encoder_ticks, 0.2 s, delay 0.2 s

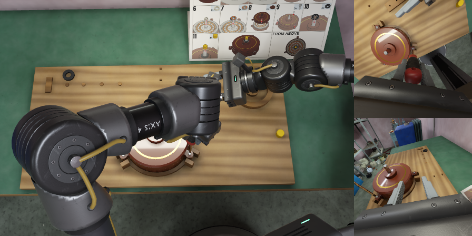R joints 89 38 -104 107 -10 4 -97, 565 -13 139, 23 89 -39, 97 -26 0, 46. L joints 139 7 -116 114 -52 37 -38, 421 53 231, 0 0 -100, -84 -55 0, 33. Torso joints 696. Base. Camera 143 167 1088, 35 -10 -93, -27 -96 0
3061,2476,867,3269,1934,2088,945,46,3627,2123,729,3341,1455,2469,1612,33,696,0,0,2048

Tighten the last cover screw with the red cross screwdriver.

3061,2476,867,3269,1934,2088,945,46,3589,2138,783,3336,1388,2457,2232,0,696,0,0,2048
